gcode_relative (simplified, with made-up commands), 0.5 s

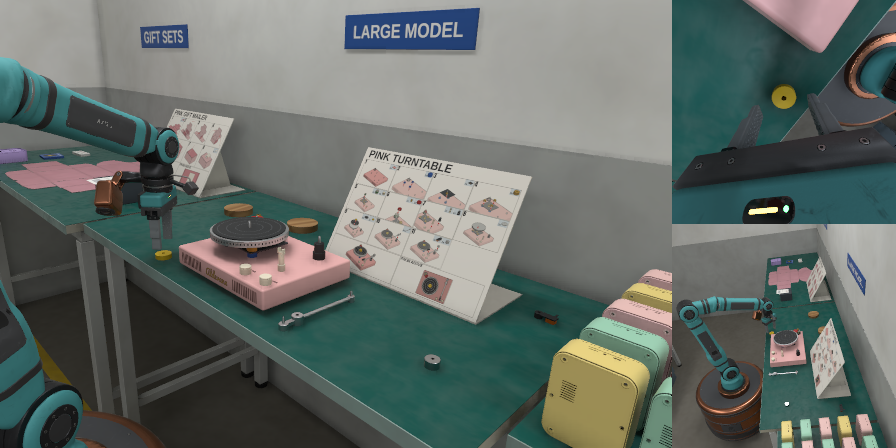R 193 382 48, 0 0 -100, -3 -100 0, 64. Base. Camera 579 -756 460, 2 95 -30, 100 -1 3

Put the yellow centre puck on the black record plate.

G91 G1 X0.6 Y-0.4 Z-30.6
